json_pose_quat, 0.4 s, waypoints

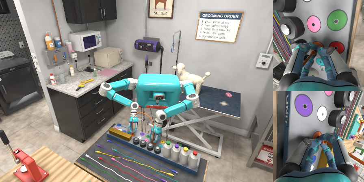R 474 -200 977, 66 2 -76, 50 -76 41, 1, tips 0 1 120, 13 0 122, 0 16 123, -6 0 125. L 550 -30 974, 30 -22 -93, -94 -24 -25, 4, tips 0 1 121, 12 0 121, 0 -16 121, -6 0 122. Base. Camera 1474 -58 1923, -87 -10 -48, -11 99 -1
{"right": {"position": [0.474, -0.200, 0.977], "rotation": [0.110, 0.878, 0.327, 0.332], "gripper": 0.001, "thumb": [0.000, 0.001, 0.120], "index": [0.013, 0.000, 0.122], "middle": [0.000, 0.016, 0.123], "ring": [-0.006, 0.000, 0.125]}, "left": {"position": [0.550, -0.030, 0.974], "rotation": [0.010, -0.763, 0.618, -0.191], "gripper": 0.004, "thumb": [0.000, 0.001, 0.121], "index": [0.012, 0.000, 0.121], "middle": [0.000, -0.016, 0.121], "ring": [-0.006, 0.000, 0.122]}, "base": [0.000, 0.000, 0.000]}

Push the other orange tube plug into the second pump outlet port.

{"right": {"position": [0.475, -0.200, 0.971], "rotation": [0.107, 0.879, 0.328, 0.329], "gripper": 0.000, "thumb": [0.000, 0.028, 0.093], "index": [-0.027, 0.000, 0.080], "middle": [0.000, -0.027, 0.080], "ring": [0.039, 0.000, 0.070]}, "left": {"position": [0.550, -0.028, 0.959], "rotation": [0.006, -0.763, 0.618, -0.192], "gripper": 0.000, "thumb": [0.000, -0.028, 0.093], "index": [-0.026, 0.000, 0.083], "middle": [0.000, 0.025, 0.082], "ring": [0.033, 0.000, 0.076]}, "base": [0.000, 0.000, -0.001]}
